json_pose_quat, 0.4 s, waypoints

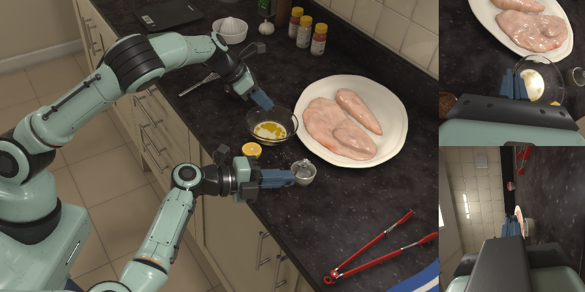R 529 311 994, 91 40 -10, -3 -19 -98, 1. L 433 581 970, 66 13 -74, 36 -92 16, 5. Camera 551 -339 1722, -19 68 -70, 96 26 0
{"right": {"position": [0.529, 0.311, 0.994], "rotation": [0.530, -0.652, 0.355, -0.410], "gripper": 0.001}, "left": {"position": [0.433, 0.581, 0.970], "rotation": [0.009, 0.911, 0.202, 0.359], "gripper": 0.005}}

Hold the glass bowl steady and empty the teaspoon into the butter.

{"right": {"position": [0.529, 0.310, 0.997], "rotation": [0.533, -0.648, 0.356, -0.411], "gripper": 0.000}, "left": {"rotation": [0.008, 0.912, 0.202, 0.357], "gripper": 0.000}}
